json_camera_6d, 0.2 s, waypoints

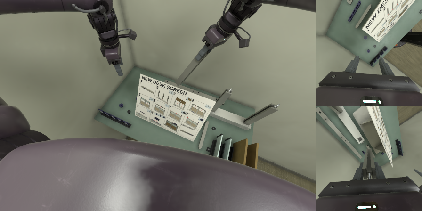R 191 -219 534, -33 40 86, -75 44 -49, 30. L -179 -178 567, 0 48 88, 15 87 -47, 60. Base. Camera 771, 0 -47 -88
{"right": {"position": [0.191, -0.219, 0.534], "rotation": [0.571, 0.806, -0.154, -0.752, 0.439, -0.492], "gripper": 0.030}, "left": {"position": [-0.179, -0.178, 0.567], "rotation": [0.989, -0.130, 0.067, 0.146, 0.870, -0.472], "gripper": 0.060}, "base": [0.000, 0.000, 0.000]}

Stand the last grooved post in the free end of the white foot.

{"right": {"position": [0.186, -0.213, 0.576], "rotation": [0.728, 0.667, -0.162, -0.656, 0.606, -0.450], "gripper": 0.000}, "left": {"position": [-0.179, -0.177, 0.567], "rotation": [0.989, -0.130, 0.067, 0.146, 0.870, -0.471], "gripper": 0.060}, "base": [0.000, 0.000, 0.000]}
